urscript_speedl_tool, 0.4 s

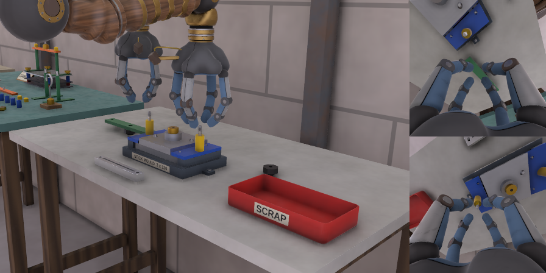R -6 260 1098, 0 100 0, 43 0 90, 39, tips 0 -29 179, 30 0 179, 0 29 179, -30 0 179. L -180 251 1320, -1 100 1, -61 1 -79, 35, tips 0 27 177, 27 0 177, 0 -27 177, -26 0 177. Camera 392, 1 27 96, 100 -2 0

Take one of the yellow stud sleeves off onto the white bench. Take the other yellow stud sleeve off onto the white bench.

speedl(in_tool([0.000, 0.000, 0.000, 0.00, 0.00, 0.00]), a=5) # right
rq_move(203) # right
set_thumb([0.000, 0.000, 0.000]) # right
set_index([0.000, 0.000, 0.000]) # right
set_middle([0.000, 0.000, 0.000]) # right
set_ring([0.000, 0.000, 0.000]) # right
speedl(in_tool([0.164, 0.083, -0.007, 0.00, 0.02, 0.92]), a=5) # left
rq_move(203) # left
set_thumb([0.000, -0.001, 0.000]) # left
set_index([-0.005, 0.000, -0.001]) # left
set_middle([0.000, 0.006, -0.001]) # left
set_ring([0.002, 0.000, -0.001]) # left
